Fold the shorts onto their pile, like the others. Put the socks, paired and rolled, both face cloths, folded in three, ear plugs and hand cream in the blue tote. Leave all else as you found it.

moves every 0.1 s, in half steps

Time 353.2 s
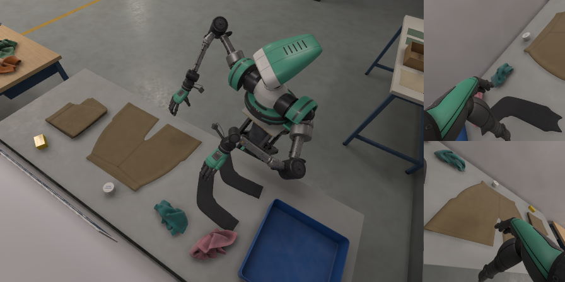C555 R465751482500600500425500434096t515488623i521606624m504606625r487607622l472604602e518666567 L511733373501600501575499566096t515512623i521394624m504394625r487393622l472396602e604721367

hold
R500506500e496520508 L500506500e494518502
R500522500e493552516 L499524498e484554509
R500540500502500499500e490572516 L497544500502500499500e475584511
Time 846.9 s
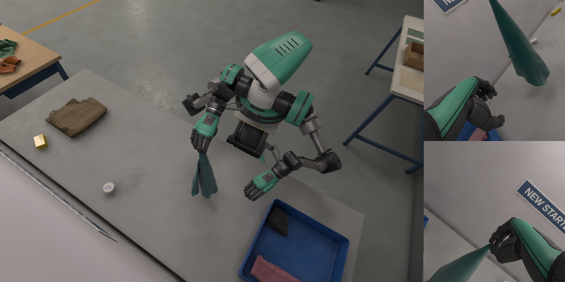C555 R501674359484593466461463416000t514544622i520558626m505554623r488551622l473554610e487700445 L556728343478597488584525548047t515484624i521423626m504422625r487421622l473419609e657731382

hold
hold
hold
hold
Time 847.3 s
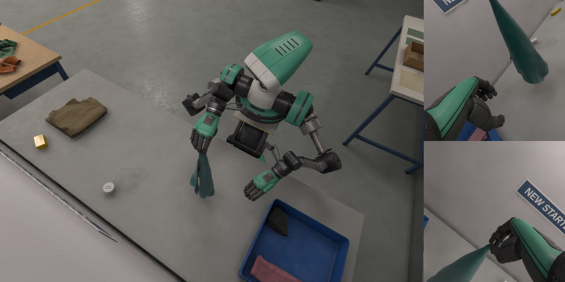C555 R501675359484593466461463416000t514544622i520558626m505554623r488551622l473554610e487700445 L556728343478597488584525548047t515484624i521423626m504422625r487421622l473419609e657731382

hold
hold
hold
hold
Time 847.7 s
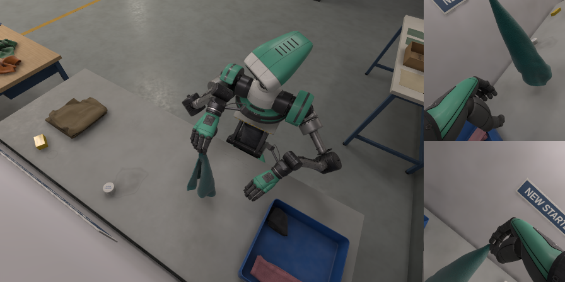C555 R501675359484593466461463416000t514544622i520558626m505554623r488551622l473554610e487700445 L556728343478597488584525548047t515484624i521423626m504422625r487421622l473419609e657731382

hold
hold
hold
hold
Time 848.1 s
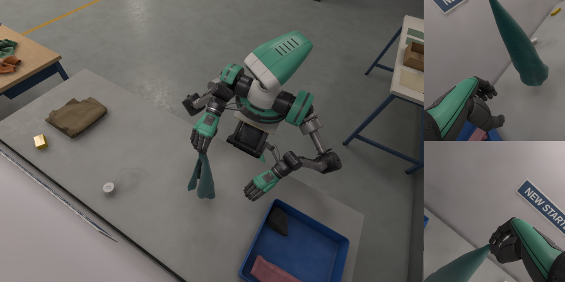C555 R501675359484593466461463416000t514544622i520558626m505554623r488551622l473554610e487700445 L556728343478597488584525548047t515484624i521423626m504422625r487421622l473419609e657731382

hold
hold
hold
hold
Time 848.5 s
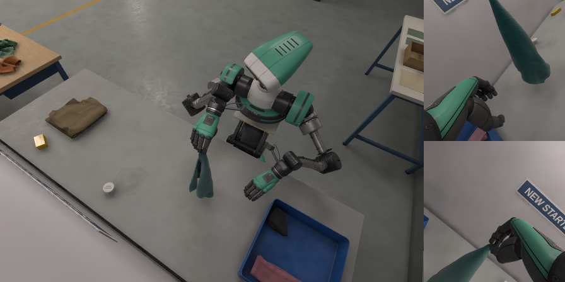C555 R501675359484593466461463416000t514544622i520558626m505554623r488551622l473554610e487700445 L556728343478597488584525548047t515484624i521423626m504422625r487421622l473419609e657731382

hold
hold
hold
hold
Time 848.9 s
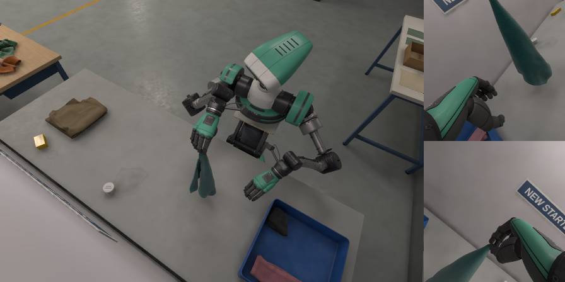C555 R501675359484593466461463416000t514544622i520558626m505554623r488551622l473554610e487700445 L556728343478597488584525548047t515484624i521423626m504422625r487421622l473419609e657731382

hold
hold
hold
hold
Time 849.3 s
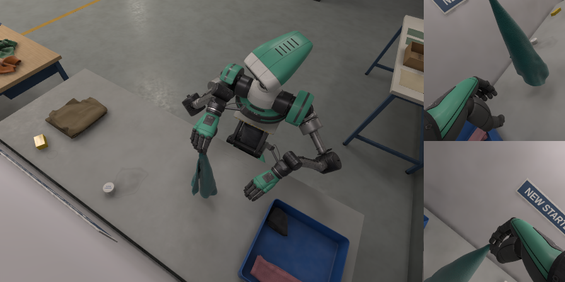C555 R501675359484593466461463416000t514544622i520558626m505554623r488551622l473554610e487700445 L556728343478597488584525548047t515484624i521423626m504422625r487421622l473419609e657731382

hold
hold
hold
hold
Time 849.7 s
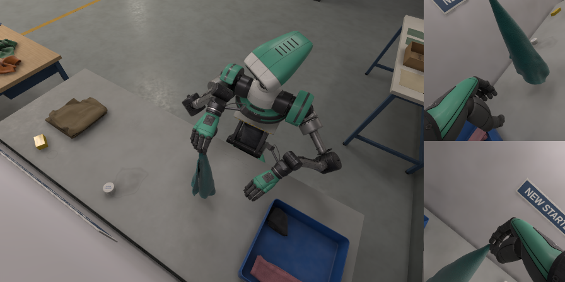C555 R501675359484593466461463416000t514544622i520558626m505554623r488551622l473554610e487700445 L556728343478597488584525548047t515484624i521423626m504422625r487421622l473419609e657731382

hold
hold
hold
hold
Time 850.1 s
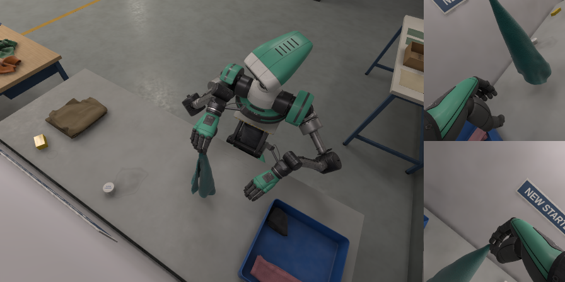C555 R501675359484593466461463416000t514544622i520558626m505554623r488551622l473554610e487700445 L556728343478597488584525548047t515484624i521423626m504422625r487421622l473419609e657731382

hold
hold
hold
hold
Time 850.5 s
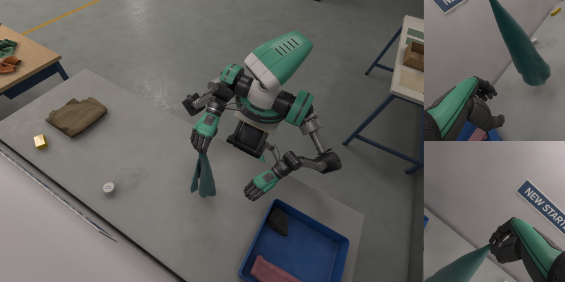C555 R501675359484593466461463416000t514544622i520558626m505554623r488551622l473554610e487700445 L556728343478597488584525548047t515484624i521423626m504422625r487421622l473419609e657731382

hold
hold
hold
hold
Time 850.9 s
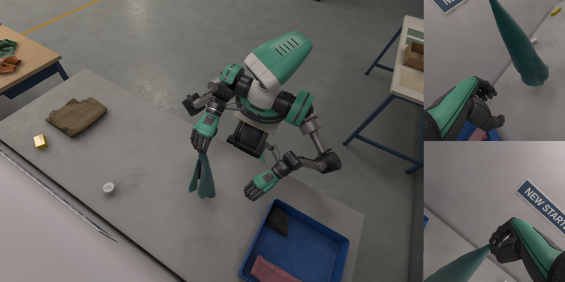C555 R501675359484593466461463416000t514544622i520558626m505554623r488551622l473554610e487700445 L556728343478597488584525548047t515484624i521423626m504422625r487421622l473419609e657731382

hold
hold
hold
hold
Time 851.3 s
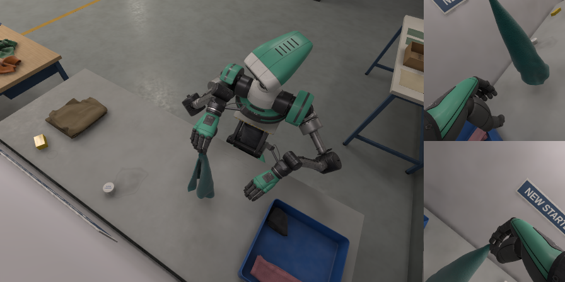C555 R501675359484593466461463416000t514544622i520558626m505554623r488551622l473554610e487700445 L556728343478597488584525548047t515484624i521423626m504422625r487421622l473419609e657731382

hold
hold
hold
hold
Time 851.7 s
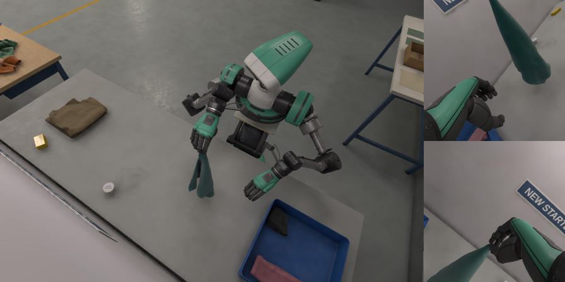C555 R501675359484593466461463416000t514544622i520558626m505554623r488551622l473554610e487700445 L556728343478597488584525548047t515484624i521423626m504422625r487421622l473419609e657731382

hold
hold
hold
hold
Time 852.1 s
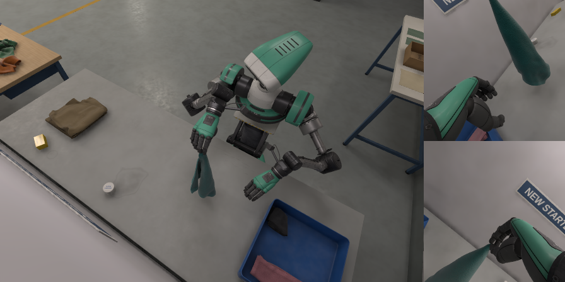C555 R501675359484593466461463416000t514544622i520558626m505554623r488551622l473554610e487700445 L556728343478597488584525548047t515484624i521423626m504422625r487421622l473419609e657731382

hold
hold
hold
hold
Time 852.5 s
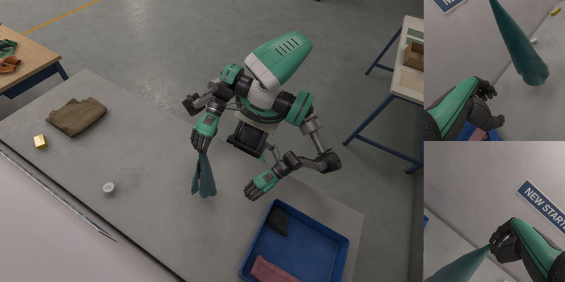C555 R501675359484593466461463416000t514544622i520558626m505554623r488551622l473554610e487700445 L556728343478597488584525548047t515484624i521423626m504422625r487421622l473419609e657731382

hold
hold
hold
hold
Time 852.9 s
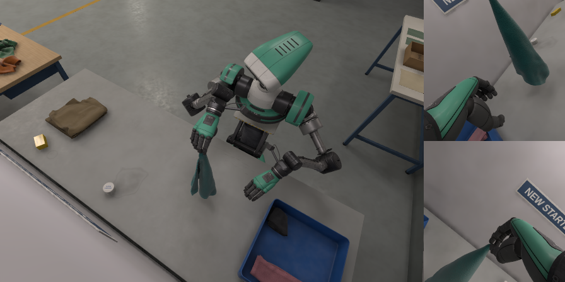C555 R501675359484593466461463416000t514544622i520558626m505554623r488551622l473554610e487700445 L556728343478597488584525548047t515484624i521423626m504422625r487421622l473419609e657731382

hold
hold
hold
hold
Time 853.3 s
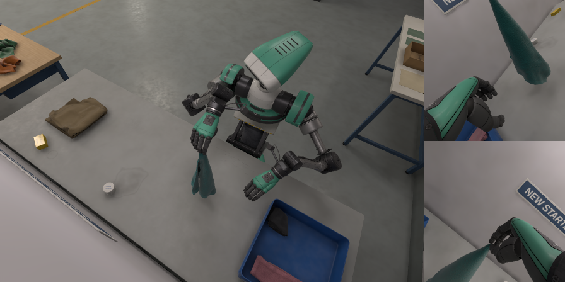C555 R501675359484593466461463416000t514544622i520558626m505554623r488551622l473554610e487700445 L556728343478597488584525548047t515484624i521423626m504422625r487421622l473419609e657731382

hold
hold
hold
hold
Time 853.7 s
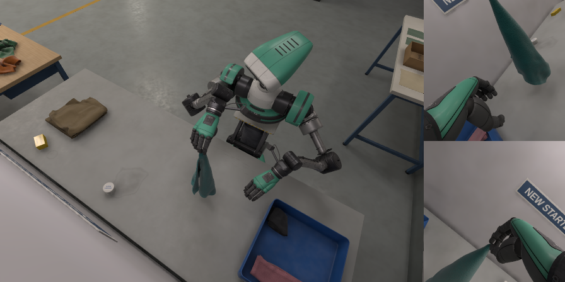C555 R501675359484593466461463416000t514544622i520558626m505554623r488551622l473554610e487700445 L556728343478597488584525548047t515484624i521423626m504422625r487421622l473419609e657731382

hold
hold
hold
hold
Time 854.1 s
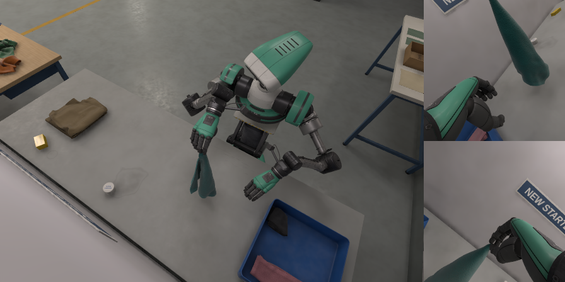C555 R501675359484593466461463416000t514544622i520558626m505554623r488551622l473554610e487700445 L556728343478597488584525548047t515484624i521423626m504422625r487421622l473419609e657731382

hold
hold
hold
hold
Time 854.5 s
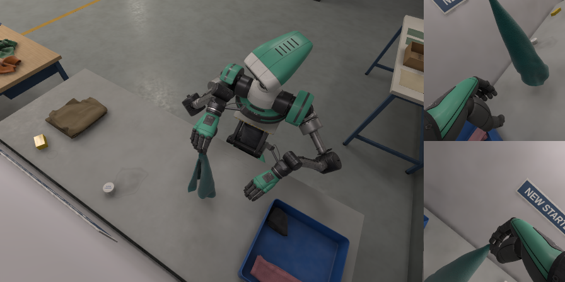C555 R501675359484593466461463416000t514544622i520558626m505554623r488551622l473554610e487700445 L556728343478597488584525548047t515484624i521423626m504422625r487421622l473419609e657731382

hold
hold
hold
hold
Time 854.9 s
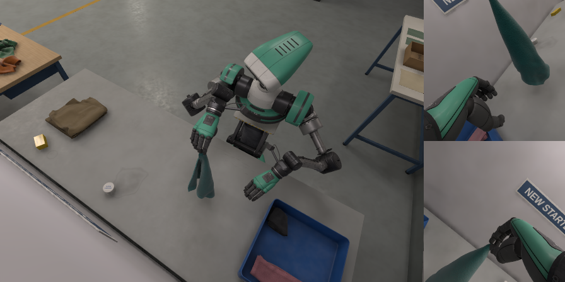C555 R501675359484593466461463416000t514544622i520558626m505554623r488551622l473554610e487700445 L556728343478597488584525548047t515484624i521423626m504422625r487421622l473419609e657731382

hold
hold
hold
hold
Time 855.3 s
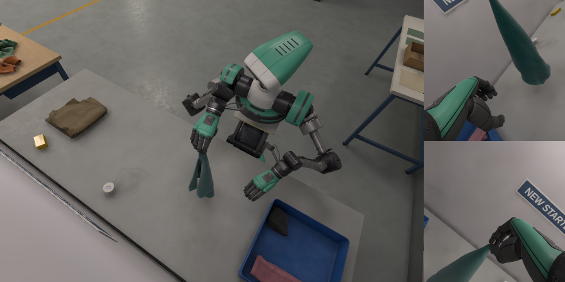C555 R501675359484593466461463416000t514544622i520558626m505554623r488551622l473554610e487700445 L556728343478597488584525548047t515484624i521423626m504422625r487421622l473419609e657731382

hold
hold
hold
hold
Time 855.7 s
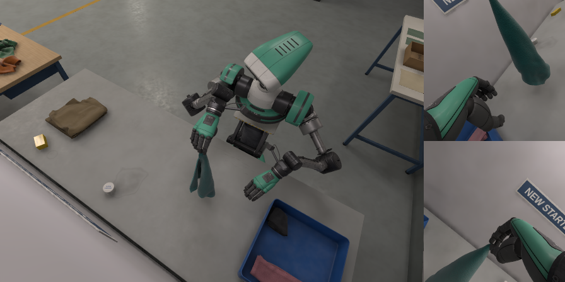C555 R501675359484593466461463416000t514544622i520558626m505554623r488551622l473554610e487700445 L556728343478597488584525548047t515484624i521423626m504422625r487421622l473419609e657731382

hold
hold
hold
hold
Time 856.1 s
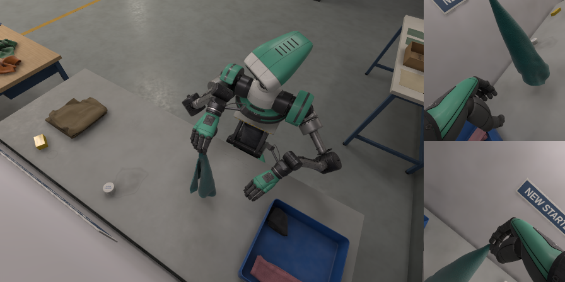C555 R501675359484593466461463416000t514544622i520558626m505554623r488551622l473554610e487700445 L556728343478597488584525548047t515484624i521423626m504422625r487421622l473419609e657731382

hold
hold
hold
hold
